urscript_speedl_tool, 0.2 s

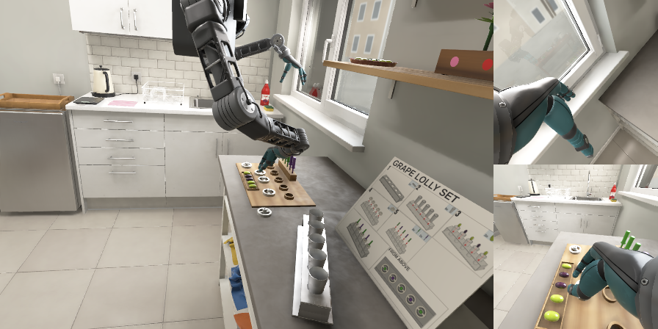R 99 475 1163, -52 86 -2, -4 0 100, 8, tips 15 30 124, 16 62 125, 6 44 74, -10 40 66. L 261 169 1674, 0 100 0, -99 0 16, 96, tips 15 12 123, 21 -106 124, 4 -106 125, -13 -107 122. Base. Camera 553, 3 37 93, 100 -8 0

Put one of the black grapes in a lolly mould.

speedl(in_tool([0.023, 0.145, 0.059, 0.26, 0.19, -0.35]), a=5) # right
rq_move(232) # right
set_thumb([0.000, 0.000, 0.000]) # right
set_index([0.000, 0.000, 0.000]) # right
set_middle([0.000, 0.000, 0.000]) # right
set_ring([0.000, 0.000, 0.000]) # right
speedl(in_tool([0.000, 0.000, 0.000, 0.00, 0.00, 0.00]), a=5) # left
rq_move(0) # left
set_thumb([0.000, 0.000, 0.000]) # left
set_index([0.000, 0.000, 0.000]) # left
set_middle([0.000, 0.000, 0.000]) # left
set_ring([0.000, 0.000, 0.000]) # left
set_base([0.000, 0.000, 0.00])
